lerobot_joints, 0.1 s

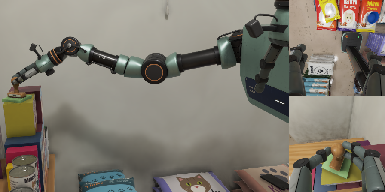R joints 67 22 40 -156 51 -107, 851 -470 1162, 86 -6 -50, -7 -100 0, 22, tips 0 -19 145, 12 19 146, -12 20 146. L joints 19 146 126 -32 79 -70, 313 327 1284, 0 0 -100, 0 -100 0, 126, tips 0 75 145, 12 -74 147, -12 -74 147. Torso joints 745. Camera 687 834 1441, -23 -94 -26, -97 24 0
{"right_j1.pos": 67.2, "right_j2.pos": 22.2, "right_j3.pos": 40.2, "right_j4.pos": -155.6, "right_j5.pos": 50.6, "right_j6.pos": -106.8, "right_grip.pos": 17, "right_thumb_x.pos": 0.0, "right_thumb_y.pos": -19.3, "right_thumb_z.pos": 144.9, "right_index_x.pos": 11.5, "right_index_y.pos": 19.3, "right_index_z.pos": 146.2, "right_middle_x.pos": -11.5, "right_middle_y.pos": 19.5, "right_middle_z.pos": 146.2, "left_j1.pos": 19.3, "left_j2.pos": 146.2, "left_j3.pos": 126.1, "left_j4.pos": -32.4, "left_j5.pos": 78.8, "left_j6.pos": -70.5, "left_grip.pos": 100, "left_thumb_x.pos": 0.0, "left_thumb_y.pos": 75.2, "left_thumb_z.pos": 145.4, "left_index_x.pos": 11.5, "left_index_y.pos": -74.1, "left_index_z.pos": 146.5, "left_middle_x.pos": -11.5, "left_middle_y.pos": -74.1, "left_middle_z.pos": 146.5, "t1.pos": 744.7}

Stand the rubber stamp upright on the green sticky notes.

{"right_j1.pos": 67.6, "right_j2.pos": 22.1, "right_j3.pos": 39.9, "right_j4.pos": -156.1, "right_j5.pos": 51.1, "right_j6.pos": -106.6, "right_grip.pos": 6, "right_thumb_x.pos": 0.0, "right_thumb_y.pos": -17.8, "right_thumb_z.pos": 144.4, "right_index_x.pos": 11.5, "right_index_y.pos": 17.8, "right_index_z.pos": 145.7, "right_middle_x.pos": -11.5, "right_middle_y.pos": 18.0, "right_middle_z.pos": 145.7, "left_j1.pos": 19.3, "left_j2.pos": 146.3, "left_j3.pos": 126.0, "left_j4.pos": -32.3, "left_j5.pos": 78.8, "left_j6.pos": -70.6, "left_grip.pos": 100, "left_thumb_x.pos": 0.0, "left_thumb_y.pos": 75.2, "left_thumb_z.pos": 145.4, "left_index_x.pos": 11.5, "left_index_y.pos": -74.1, "left_index_z.pos": 146.5, "left_middle_x.pos": -11.5, "left_middle_y.pos": -74.1, "left_middle_z.pos": 146.5, "t1.pos": 744.5}
